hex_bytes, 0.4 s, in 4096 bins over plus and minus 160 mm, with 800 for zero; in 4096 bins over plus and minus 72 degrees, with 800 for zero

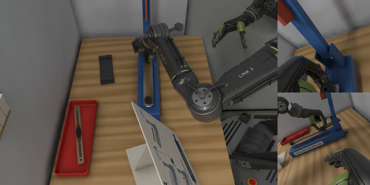R 330 707 809, -24 47 -85, -94 10 32, 96, tips 15 -12 123, 21 106 124, 4 106 125, -13 107 122, -28 104 102. L -1 746 798, 0 100 1, 49 1 -87, 19, tips 16 -28 125, 24 -63 126, 6 -61 125, -10 -43 56, -22 -42 51. Base. Camera 839, -4 78 63, 100 5 0

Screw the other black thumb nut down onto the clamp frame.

800800800800800800000800800800800800800800800800800800800800800800804800800800800800B927FA8CE82780675F8277F777F816800800800800800800800800800
